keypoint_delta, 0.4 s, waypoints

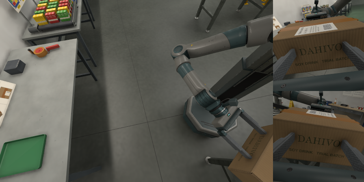R 471 555 38, 65 18 -74, -75 0 -66, 128. L 612 556 -124, -65 18 74, 75 0 66, 128. Base. Camera 840, -5 88 48, 100 5 0

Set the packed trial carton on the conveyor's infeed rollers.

R507499493501497500502498499 L487498514500498497504497507 B502503506
